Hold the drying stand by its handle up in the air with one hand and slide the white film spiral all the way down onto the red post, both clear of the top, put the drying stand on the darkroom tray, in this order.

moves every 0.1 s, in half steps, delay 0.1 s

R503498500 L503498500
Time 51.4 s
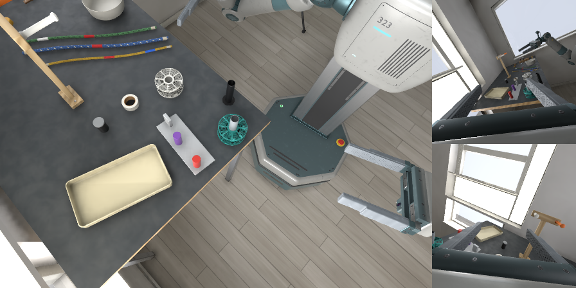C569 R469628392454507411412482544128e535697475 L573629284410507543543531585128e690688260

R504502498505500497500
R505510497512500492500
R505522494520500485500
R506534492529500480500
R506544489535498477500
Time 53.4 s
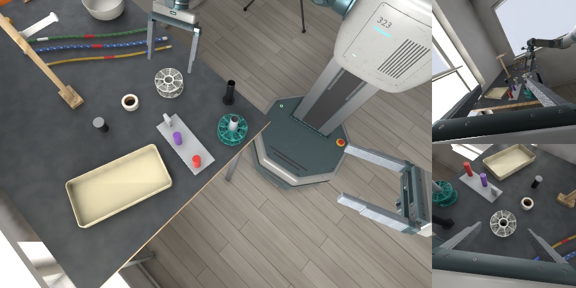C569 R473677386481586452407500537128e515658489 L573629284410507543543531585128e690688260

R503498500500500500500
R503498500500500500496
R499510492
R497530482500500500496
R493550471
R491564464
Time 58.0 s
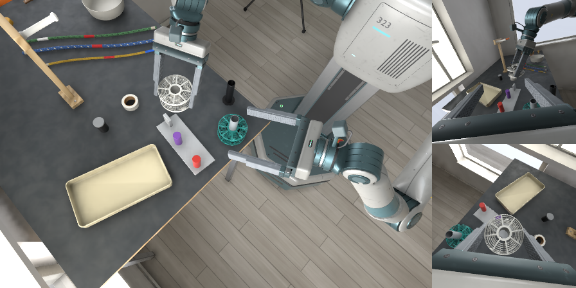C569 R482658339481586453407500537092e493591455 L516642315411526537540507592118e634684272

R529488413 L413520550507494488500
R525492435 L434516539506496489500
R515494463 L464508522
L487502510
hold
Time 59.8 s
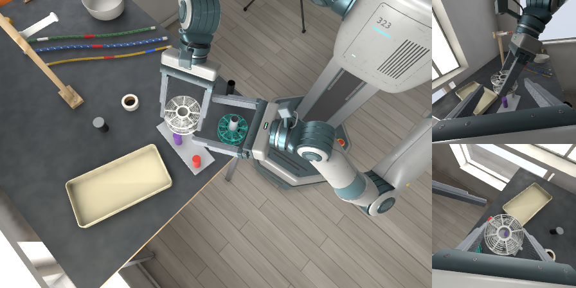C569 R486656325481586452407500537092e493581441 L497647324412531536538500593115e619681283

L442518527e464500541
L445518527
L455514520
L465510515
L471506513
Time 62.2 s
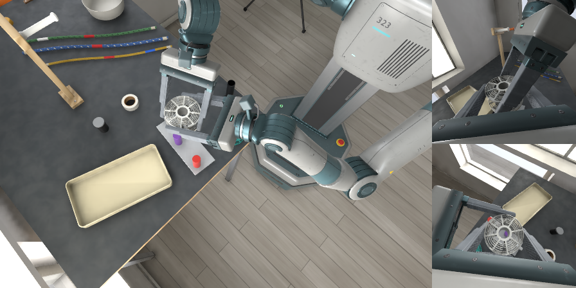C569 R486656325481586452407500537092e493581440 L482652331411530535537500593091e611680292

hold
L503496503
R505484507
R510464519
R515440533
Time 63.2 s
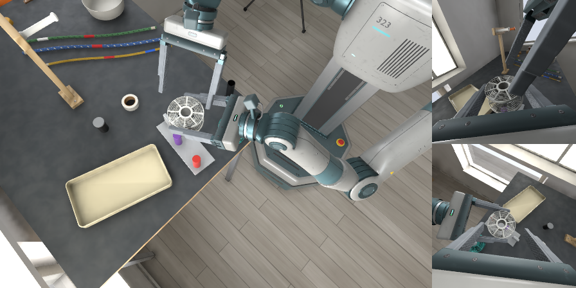C569 R489639335481585452407500537113e497579452 L486652330410530531533500594091e613682291

L598488471500474500500
L605488469501474498500
R499504502500494500496 L595488475501476498500
R492514506500486500500 L576490479501480498500
R484530510498478499492 L550492486
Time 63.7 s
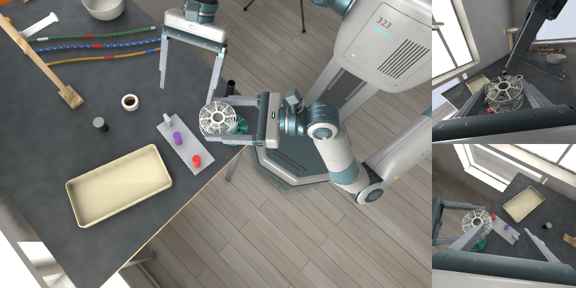C569 R489639336483586451406500534109e497581453 L507650324406530514515500599091e623691290

R476542514497468500500 L526496493498494499500
R472552516497462500493e481576526
R471554517497458500500
R472554519497458500492
R472554519497458500500
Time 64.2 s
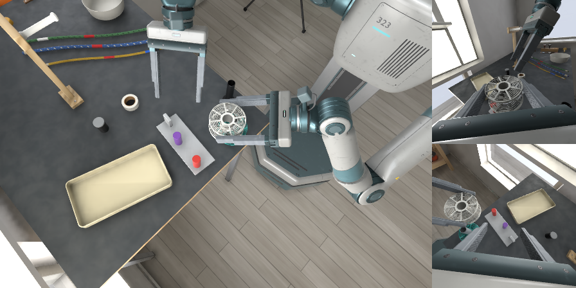C569 R483650339498585447400501506085e494595459 L510650323406531512512500599091e624692290

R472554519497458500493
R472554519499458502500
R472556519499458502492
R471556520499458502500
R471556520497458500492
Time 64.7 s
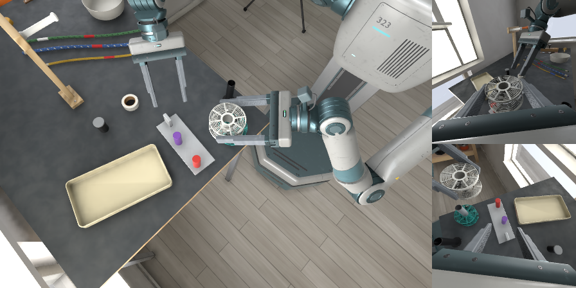C569 R476663343515584448404501474070e492603459 L510650323406531512512500599091e624692290

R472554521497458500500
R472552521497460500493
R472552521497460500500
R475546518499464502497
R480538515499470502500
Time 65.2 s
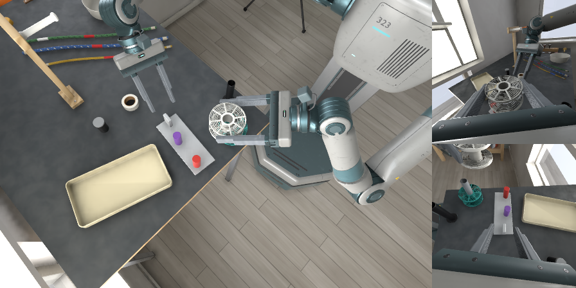C569 R469676348531583454416501445052e489605453 L510650323406531512512500599091e624692290

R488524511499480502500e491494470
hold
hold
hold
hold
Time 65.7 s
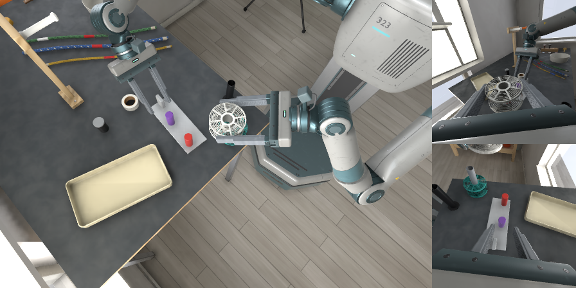C569 R467679349535583456421500438052e488605450 L510650323406531512512500599091e624692290

hold
R494506523e502496504
R487514548502498501500e506500518
R479522573
R477526582
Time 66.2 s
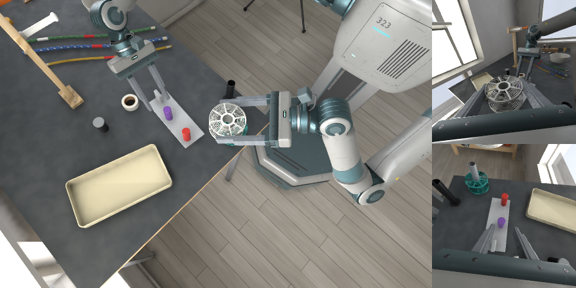C569 R465682356535583457422500438052e489605453 L510650323406531512512500599091e624692290

R482538570502498501500
R494546549
R506546518
R514540499
R516532487
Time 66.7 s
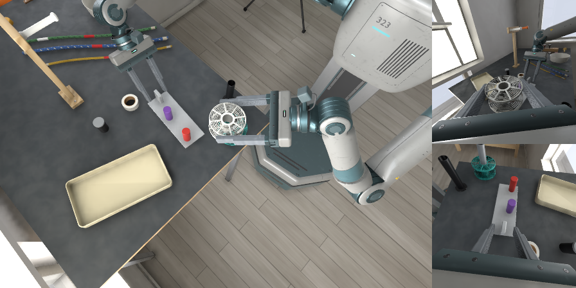C569 R463691365535583457422500437052e490610458 L510650323406531512512500599091e624692290

R514526486
R512516492
hold
hold
R504500501500500500472
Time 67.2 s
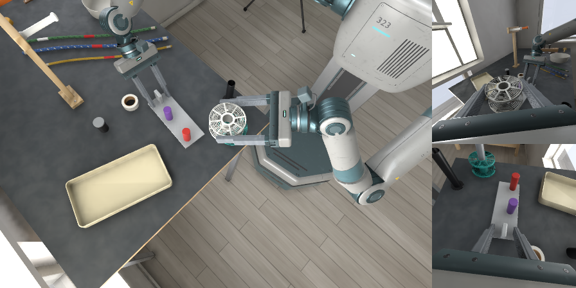C569 R464695363535584457422500437052e489610457 L510650323406531512512500599091e624692290

hold
hold
hold
R502500501500500500476
hold
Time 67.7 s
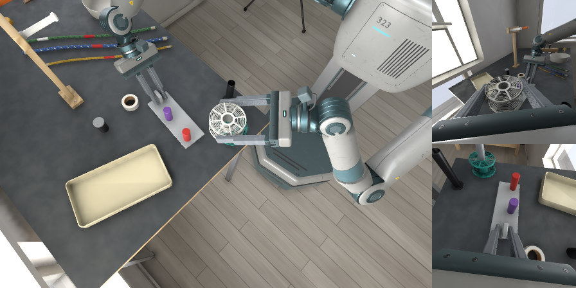C569 R464695363535583457422500437011e489610457 L510650323406531512512500599091e624692290

hold
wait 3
R504476501 L502498501502498501500
R508450499500504500500
R531426494500512500500
R557418490500522500500
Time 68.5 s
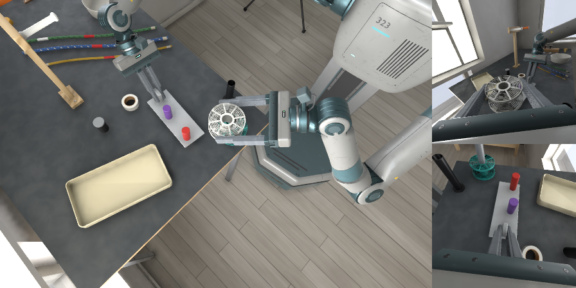C569 R466689363533584457421500439011e491610460 L509650323405531511511500599091e624693290

R580424488498532499500 L504496501
R589436485498538499500
R588446481497540497500
R581450473497540497500
R566450466497540497500
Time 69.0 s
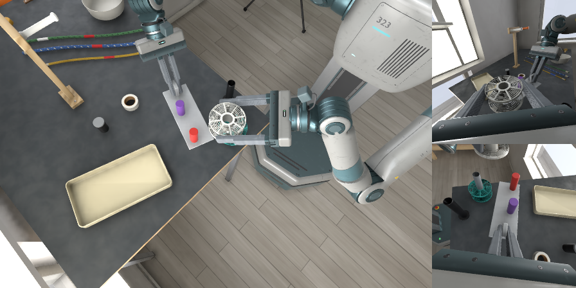C569 R483675359519584449407499464011e497620474 L509650323405531511511500599091e624693290

R552450458498540499500
R536450452498540499500
R524450445498540499500
R512450440497540497500
R507452441497538500500
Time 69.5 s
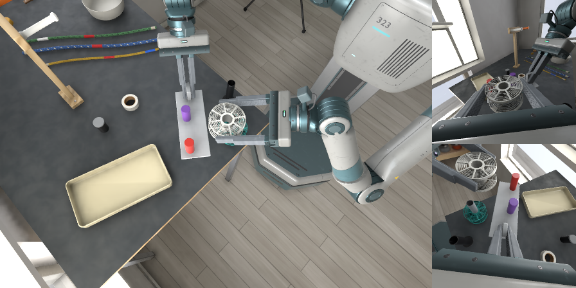C569 R490665348502584446400500495011e495609469 L509650323405531511511500599091e624693290

R505460450497532500500e491428451
R505468463497524500500
R502480478
hold
hold
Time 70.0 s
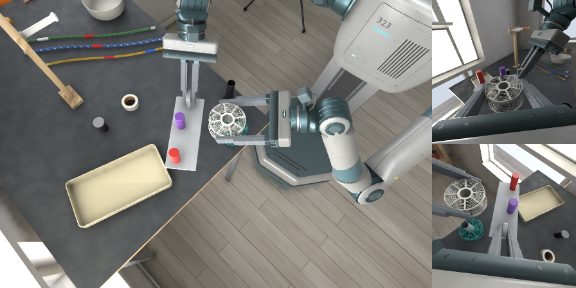C569 R490659340493583445401500512011e494597462 L509650323405531511511500599091e623693290

hold
hold
L488484490
L471472479
L448456466
L433448456
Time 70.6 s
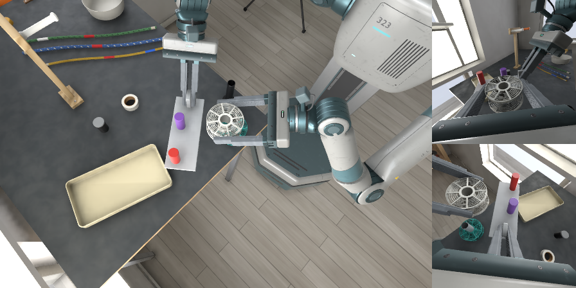C569 R490659340493583445401500512011e494597462 L506647321405531511512500599091e620688289

L427446451
L427452451
L433466453
L437482457
L440496459
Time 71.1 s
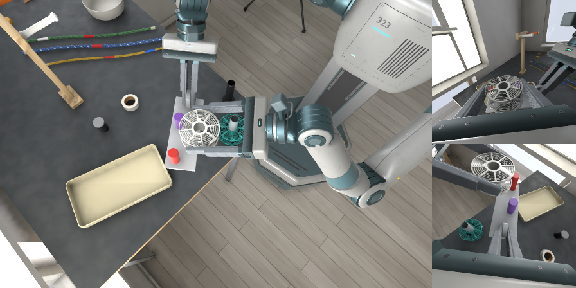C569 R490659340493583445401500512011e494597462 L489638310406531511512499599091e612675286

L442502461
L449504464e485468493
L460502470e491462482
L477502481e497472485
hold
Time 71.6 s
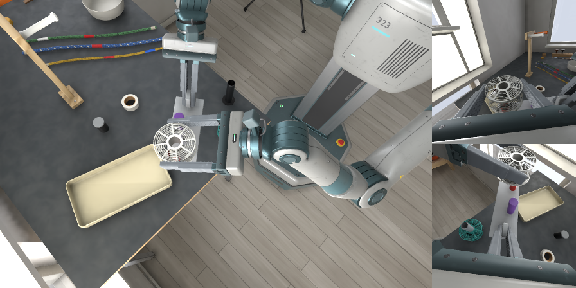C569 R490659340494583445401500512011e494597462 L477639302405531511512500599091e609668284

R504496501
hold
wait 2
L504502501
L506506502
L506510502
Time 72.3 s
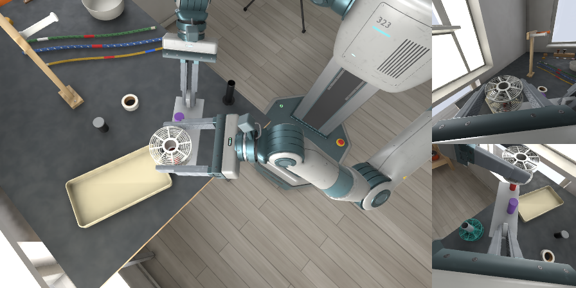C569 R490659340494583445401500512011e494597462 L476639302405531511511500599091e609668284

L504510501
L503510500
L503512500
L504512501
L504510501
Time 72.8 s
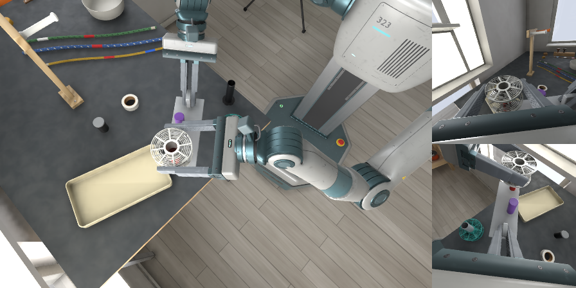C569 R490659340494583445401500512011e494597462 L477642302405531511511500599091e610670284

L504510501
L503510500
L503510500
L502510501
L503510503
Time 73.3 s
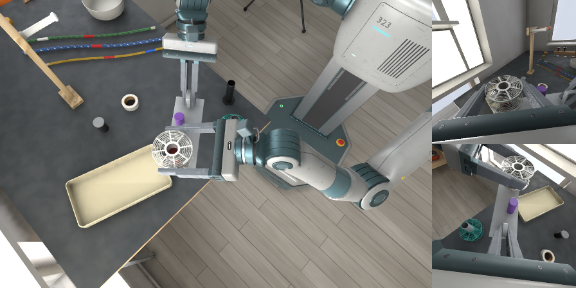C569 R490659340494583445401500512011e494597462 L477645302405531511511500599091e611672284

L504512501
L504512501
L503512500
L503510500
L503510500
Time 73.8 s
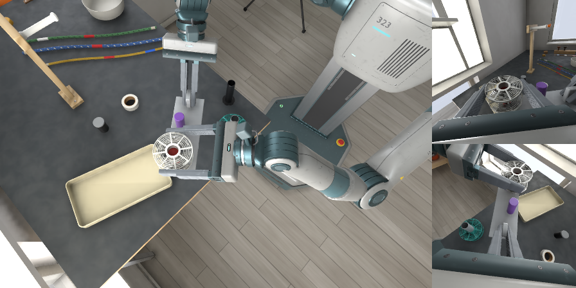C569 R490659340494583445401500512011e494597462 L477649302405531511511500599091e612674285

L504510501
L504510501
L504510501
L504512501
L503512500
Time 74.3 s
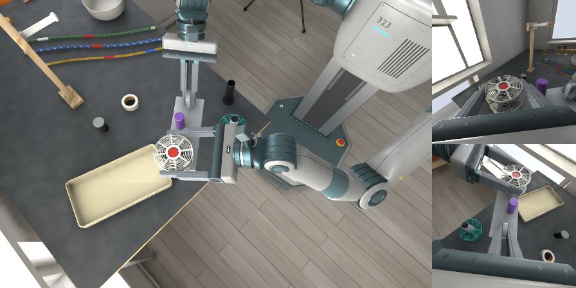C569 R490659340494583445401500512011e494597462 L477651302405530511511500599091e613675285

L503512500
L503510500
L503510503
hold
hold
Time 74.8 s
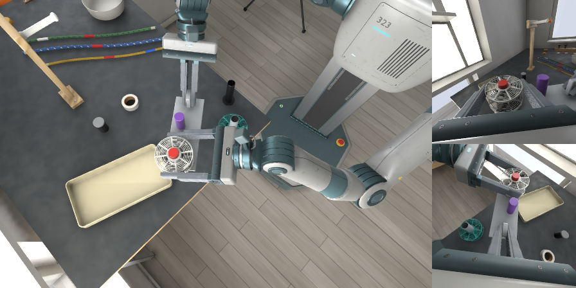C569 R490659340494583445401500512011e494597462 L477654302405531511511500599091e613677286

L503498500
R503496500497500500500
hold
L503498500500500500521
hold
hold
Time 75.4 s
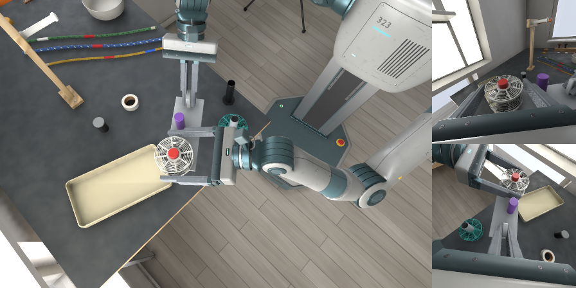C569 R490659340494583445401500512011e494597462 L476655302405531511511500599112e613677286

L504496501
L509494502
L531488497
L556480494
L583472490
R504496498499502502500 L599468485
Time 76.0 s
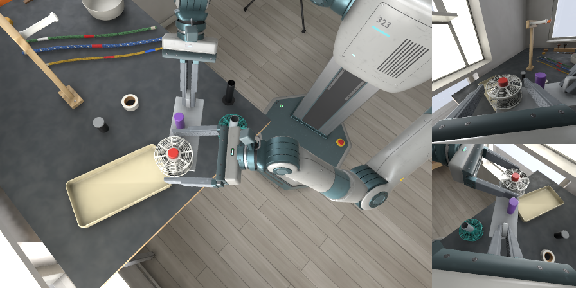C569 R490659340494583445401500512011e494597462 L482653301405531511511500599112e618679283

R494500488499508502500 L607472473
R485508475499518502500 L611478459
R472516459497528500500 L612486442
R465520448497534500500 L613492427
R459522443497538500500 L612496419
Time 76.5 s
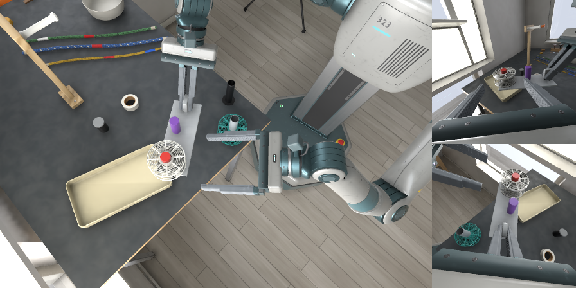C569 R486661335487583446403500524011e493590453 L506648292405530511511500599112e635683271

R458522440499540502500 L612498419
R458522440499542502500 L611498420
R458522440499542502500 L608496421
R455522441497542500500 L593496434
R455522441497540500500 L572498450
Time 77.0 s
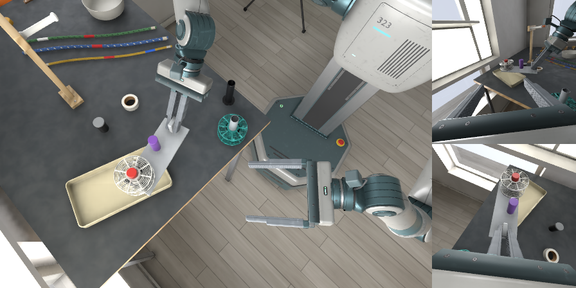C569 R477668322471584453415500553011e491580430 L530648274405530511511500599112e659683261

R457522442497540500500 L543498473
R459522443499542502500
R459522443497542503500
R459522443497540503500
R459524443497540503500
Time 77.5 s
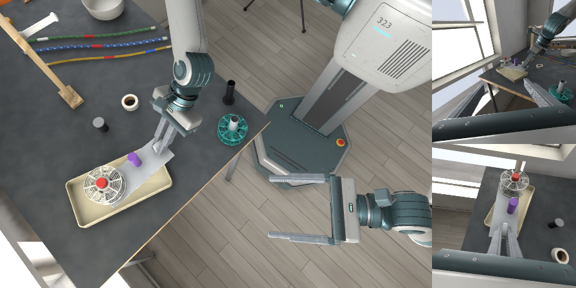C569 R466674308458584465437500577011e492579406 L537648269405531511511499599112e664683259

R462528448499538502500
R472534462499528502500
R485538477497516503500
R495526491
R500512500e496518489
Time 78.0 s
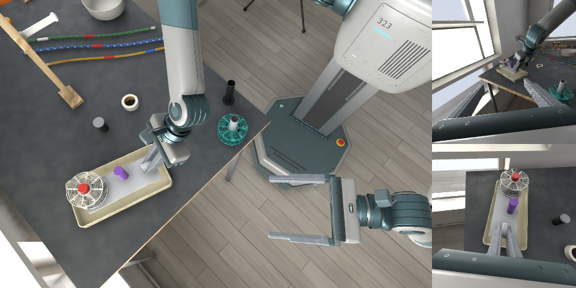C569 R460682299451583475455501589011e493583390 L537648269405531511511499599112e664683259

R502498501499500502500e498512493
Re498508496
L503498500
R502500501
R503518503
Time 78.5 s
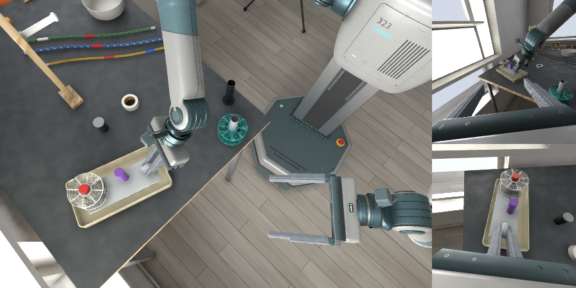C569 R460683299451583475455501590011e493584391 L537648269405531511511499599112e664683259

R503536503502500501500
R503546503
R502542501
R503534503500500503500
R503524503
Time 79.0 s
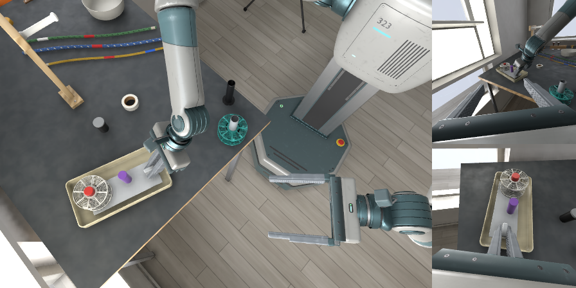C569 R460692299451584476456500590011e492589388 L537648269405531511511499599112e664683259

hold
R502504501
hold
hold
R502498501499500502500
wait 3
